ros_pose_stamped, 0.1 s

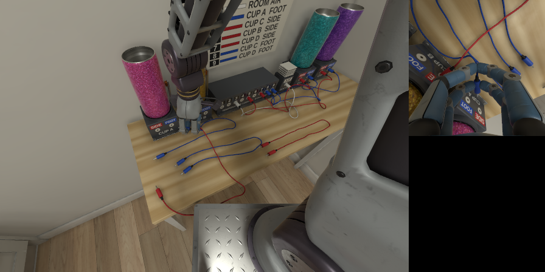R 634 233 73, 0 0 -100, -99 16 0, 0, tips 19 -5 145, 18 6 144, -18 11 145, -18 -11 145. Base. Head 0 55. Camera 304 190 493, 58 0 -82, 0 -100 0
pose: {position: {x: 0.6344, y: 0.2329, z: 0.0729}, orientation: {x: -0.648, y: 0.761, z: 0.001, w: 0.002}}
gripper: {position: 0.0000}
thumb: {thumb_x: 0.0185, thumb_y: -0.0050, thumb_z: 0.1445}
index: {index_x: 0.0184, index_y: 0.0056, index_z: 0.1439}
middle: {middle_x: -0.0184, middle_y: 0.0110, middle_z: 0.1455}
ring: {ring_x: -0.0184, ring_y: -0.0107, ring_z: 0.1455}
base: {forward: 0.0000, left: 0.0000, turn_left: 0.000}
head: {pan: 0.000, tilt: 0.957}

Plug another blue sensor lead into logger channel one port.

pose: {position: {x: 0.6524, y: 0.1799, z: 0.0749}, orientation: {x: -0.536, y: 0.844, z: 0.001, w: 0.003}}
thumb: {thumb_x: 0.0187, thumb_y: 0.0103, thumb_z: 0.1358}
index: {index_x: 0.0184, index_y: -0.0163, index_z: 0.1310}
middle: {middle_x: -0.0184, middle_y: -0.0161, middle_z: 0.1311}
ring: {ring_x: -0.0184, ring_y: 0.0159, ring_z: 0.1313}
